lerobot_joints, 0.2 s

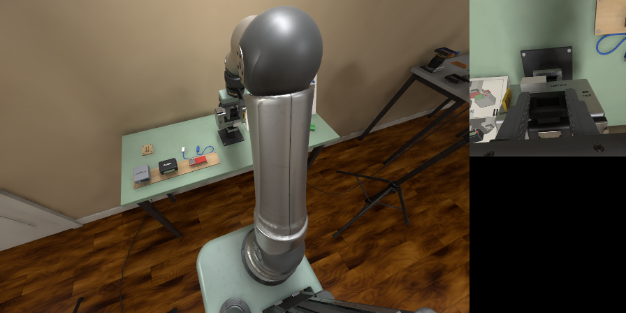R joints -2 18 -13 105 7 50 -14, 540 -72 181, 14 0 -99, 0 100 0, 39. Torso joints 462. Base. Camera 1 124 665, 56 -21 -81, -35 -94 0
{"j1.pos": -2.4, "j2.pos": 17.9, "j3.pos": -13.4, "j4.pos": 105.0, "j5.pos": 7.2, "j6.pos": 49.7, "j7.pos": -14.1, "grip.pos": 35, "t1.pos": 462.5, "forward.pos": 0.0, "left.pos": 0.0, "turn_left.pos": 0.0}

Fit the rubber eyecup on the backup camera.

{"j1.pos": -2.4, "j2.pos": 18.6, "j3.pos": -13.3, "j4.pos": 104.0, "j5.pos": 7.3, "j6.pos": 50.0, "j7.pos": -14.0, "grip.pos": 26, "t1.pos": 462.5, "forward.pos": 0.1, "left.pos": 0.0, "turn_left.pos": 0.0}
